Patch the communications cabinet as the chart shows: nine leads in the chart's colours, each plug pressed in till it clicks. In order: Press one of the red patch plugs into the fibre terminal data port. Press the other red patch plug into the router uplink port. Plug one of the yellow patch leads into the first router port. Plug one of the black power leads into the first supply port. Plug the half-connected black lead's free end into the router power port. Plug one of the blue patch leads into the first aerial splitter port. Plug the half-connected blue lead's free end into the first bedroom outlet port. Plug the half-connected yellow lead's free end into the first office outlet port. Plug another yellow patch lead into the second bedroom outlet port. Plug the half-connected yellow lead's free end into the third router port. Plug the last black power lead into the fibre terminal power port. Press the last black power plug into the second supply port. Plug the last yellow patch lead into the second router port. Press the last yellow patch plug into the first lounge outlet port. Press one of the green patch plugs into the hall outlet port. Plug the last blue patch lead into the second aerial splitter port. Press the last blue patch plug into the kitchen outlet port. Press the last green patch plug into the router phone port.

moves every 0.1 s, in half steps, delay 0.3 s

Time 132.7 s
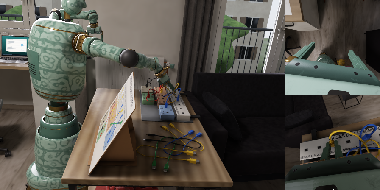C520 R559625615566575501504498400014e487563554 L407583781506597525597500476110e332533765

hold
R502502499501500486500
R503506500500502476500
R501506502501500483500
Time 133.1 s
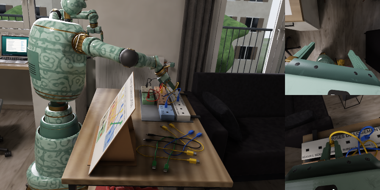C520 R559623615566575501504498400014e487563554 L407582781506597525597500476110e331533765

R500506500
R499508498
R499510498
R500510500
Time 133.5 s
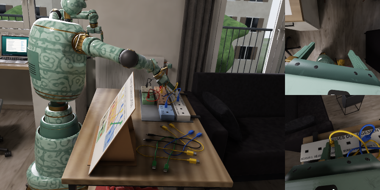C520 R559625615575567501503498400014e487564554 L407582781506597525597500476110e331533765

R500512500
hold
hold
hold
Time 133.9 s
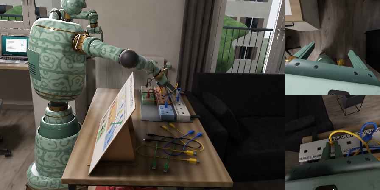C520 R559626615575566502503499400014e487564554 L407582781506597525597500476110e331533765

R502512499
R503520500
R504524499
R506526500
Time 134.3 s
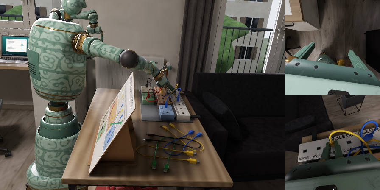C520 R559627615575566502503499400014e487564554 L407582781506597525597500476110e331533765

R506520500
hold
R503512500
R500506500
R499500498
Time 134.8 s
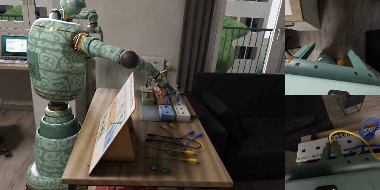C520 R559629615575566502503499400014e487565555 L407582781507597525597499476110e332533765

R497496500
hold
hold
hold
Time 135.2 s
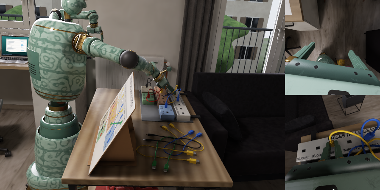C520 R559629615575566502503499400014e487565554 L407583781506597525597500476110e331533765

R497498500500500500510
R497500500
hold
hold
R497498500
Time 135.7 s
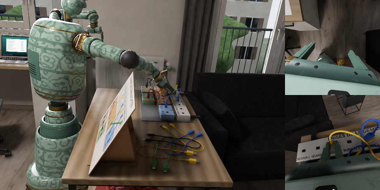C520 R559629615575566502504499400024e487565554 L407582781506597525597500476110e331533765

R486482499
R475462498
R469440498
R470424499
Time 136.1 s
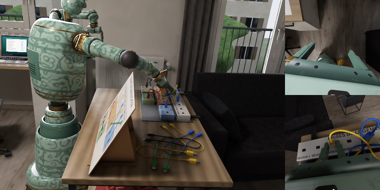C520 R558627615575567502504499400024e486564554 L407582781506597525597500476110e331533765

R479414500
R489410499
R493418498
R494432500
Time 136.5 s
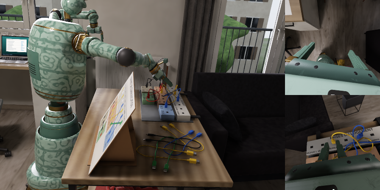C520 R552612615575566502503499400024e483560549 L407582781506597525597500476110e331533765

R497462500
hold
R500498500
hold
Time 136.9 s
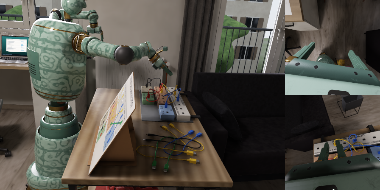C520 R551598615575567502503499400024e481558547 L407582781506597525597500476110e331533765

hold
R500498503500500497500
R503494513505496496500
R507490529508492493500
R508482546511490491500
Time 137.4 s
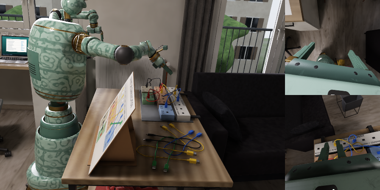C520 R551597616575566502503499400024e482558548 L407582781506597525597500476110e331533765

R510474563516486488500
R512464577520480483500
R508454594523474480500
R503444609526470478500
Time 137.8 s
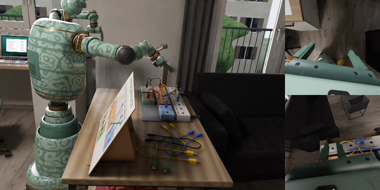C520 R553594626579560513511507401024e484559550 L407582781506597525597500476110e331533765

R493432623529464475500e526496533
R478420633529458472500
R459408642530450468500
R436404649529444466500e528494547
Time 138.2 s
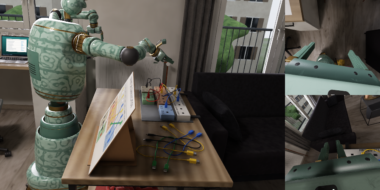C520 R554582649581542541535521409024e489560557 L407582781506597525597500476110e332533765

R412398649527438463500e528484550
R386398643521432460500e526482554
R358404635517426459500e525480555
R332418621511422455500e523476562
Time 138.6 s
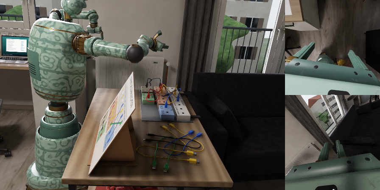C520 R541561682563512577573524436024e496558568 L407582781506597525597500476110e332533765

R312440601504418454500e518468564
R302466578496418450500e514462565
R298494552489418445500e510458569
R307528528480420443500e504452568
